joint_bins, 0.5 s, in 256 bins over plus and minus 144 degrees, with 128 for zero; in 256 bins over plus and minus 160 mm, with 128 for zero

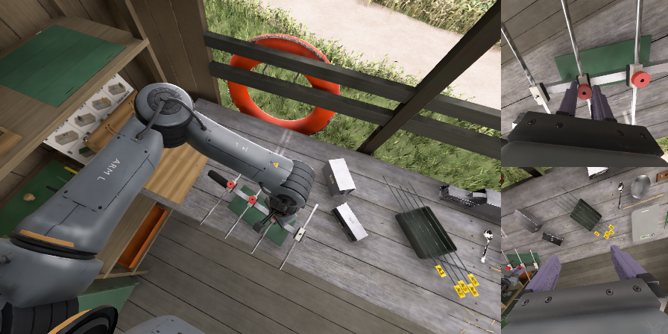R joints 137 12 131 64 67 62 24, 538 -525 488, 1 1 -100, -10 -99 -1, 94. L joints 88 9 -109 102 -71 -5 147, 382 3 132, 0 0 -100, 58 82 0, 27. Torso joints 589. Base. Camera 217 25 801, 40 18 -90, 40 -91 0

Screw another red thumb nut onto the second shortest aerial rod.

128 128 128 128 128 129 128 255 129 127 126 128 130 129 119 0 126 128 128 128
